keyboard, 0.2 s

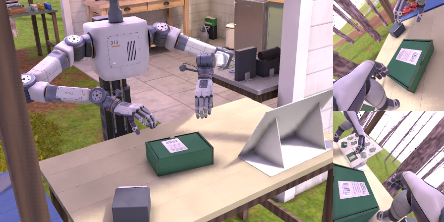R -116 692 1428, 47 86 -21, 80 -51 -32, 72, tips 15 2 125, 21 89 125, 4 90 126, -13 90 121, -27 92 108. L 113 701 1580, 1 100 -3, 20 2 98, 70, tips 15 -5 124, 21 -90 126, 4 -89 125, -12 -89 122, -27 -90 109. Base. Camera 880, -2 40 92, 100 5 0

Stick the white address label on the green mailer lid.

R> a7 r10 s12 i2 q3 j3 x2 L> d20 r13 w20 k2 q7 j1 x1
